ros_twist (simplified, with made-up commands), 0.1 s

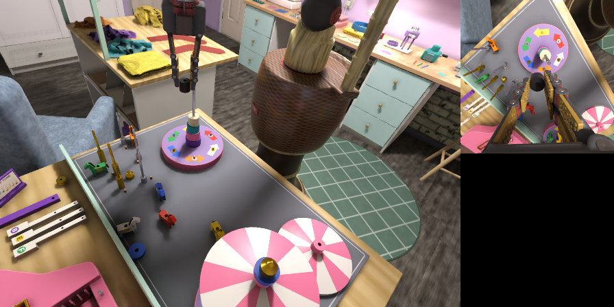R 541 186 293, 0 1 -100, -99 17 0, 26. Camera 638 780 618, -29 -66 -70, -95 29 12

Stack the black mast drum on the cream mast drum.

twist: {linear: {x: -0.044, y: -0.022, z: 0.012}, angular: {x: 0.00, y: 0.00, z: 0.00}}
gripper: {position: 0.021}
